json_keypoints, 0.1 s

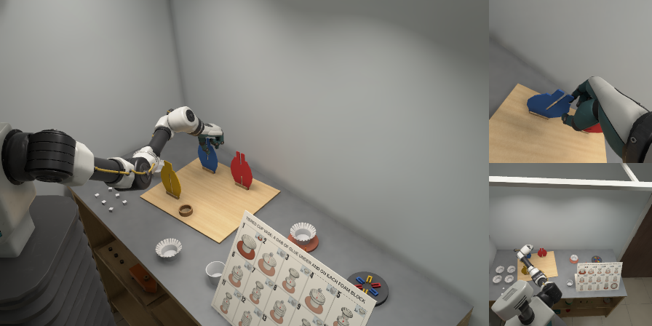R 629 -450 123, 6 -5 -100, 71 -70 8, 14, tips 15 26 124, 15 67 125, 6 44 74, -10 40 66, -21 39 60. Base. Camera -865 -697 1117, 81 7 -58, 5 -100 -6
{"arm": {"points": [621.5, -442.9, 242.4, 616.7, -437.4, 121.4, 641.0, -461.6, 124.3], "thumb": [14.6, 26.1, 124.3], "index": [15.0, 67.4, 125.0], "middle": [6.2, 43.6, 74.1], "ring": [-9.7, 40.4, 66.0], "little": [-21.4, 38.8, 59.6]}, "base": [0.0, 0.0, 0.000]}

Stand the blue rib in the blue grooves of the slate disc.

{"arm": {"points": [621.6, -442.9, 241.2, 616.8, -437.3, 120.2, 641.3, -461.6, 123.0], "thumb": [14.3, 25.8, 124.4], "index": [14.7, 67.8, 125.0], "middle": [6.1, 43.5, 74.1], "ring": [-9.7, 40.5, 66.2], "little": [-21.4, 38.8, 60.1]}, "base": [0.2, -0.1, 0.000]}
